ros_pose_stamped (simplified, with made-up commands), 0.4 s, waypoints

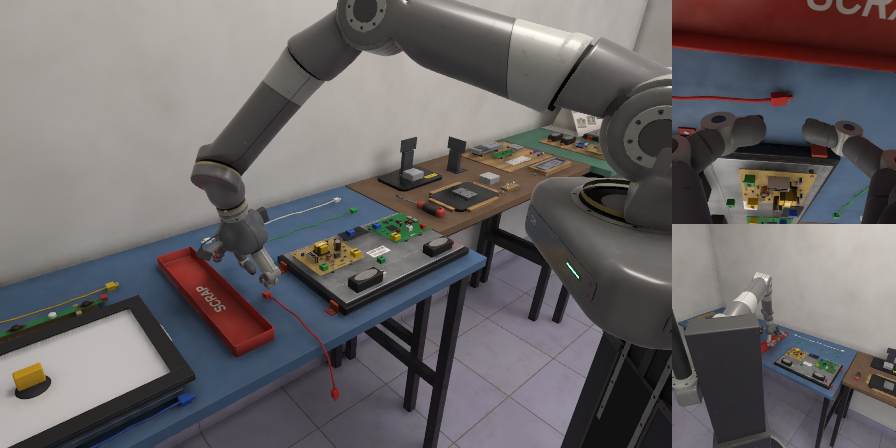R 606 -316 860, -19 -18 -96, 68 -73 0, 29, tips 0 -27 157, 30 125 157, 0 25 160, -30 124 157. Base. Camera 441 544 1447, 0 -89 -46, -100 -1 3
pose: {position: {x: 0.6060, y: -0.3158, z: 0.8604}, orientation: {x: 0.922, y: 0.364, z: -0.124, w: 0.048}}
gripper: {position: 0.0294}
thumb: {thumb_x: 0.0000, thumb_y: -0.0272, thumb_z: 0.1575}
index: {index_x: 0.0303, index_y: 0.1248, index_z: 0.1568}
middle: {middle_x: 0.0000, middle_y: 0.0255, middle_z: 0.1597}
ring: {ring_x: -0.0303, ring_y: 0.1243, ring_z: 0.1574}
base: {forward: 0.0000, left: 0.0000, turn_left: 0.000}

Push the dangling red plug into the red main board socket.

pose: {position: {x: 0.5715, y: -0.2778, z: 0.9333}, orientation: {x: 0.799, y: 0.595, z: -0.091, w: 0.011}}
thumb: {thumb_x: 0.0000, thumb_y: -0.0271, thumb_z: 0.1575}
index: {index_x: 0.0303, index_y: 0.1247, index_z: 0.1569}
middle: {middle_x: 0.0000, middle_y: 0.0256, middle_z: 0.1596}
ring: {ring_x: -0.0303, ring_y: 0.1251, ring_z: 0.1564}
base: {forward: 0.0001, left: 0.0000, turn_left: 0.000}
